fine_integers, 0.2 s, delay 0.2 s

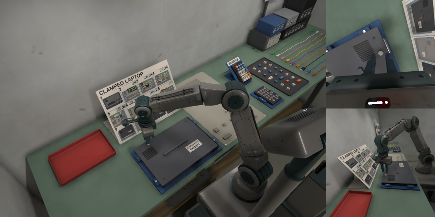R 451 317 92, 0 0 -100, 96 -29 0, 25. Base. Camera -131 597 986, 58 -37 -73, -56 -83 -2
45121,31668,9246,-25189,-18765,-34,2464,0,0,0

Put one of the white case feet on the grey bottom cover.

45093,31561,7359,-25190,-18768,-46,2464,7,-1,0
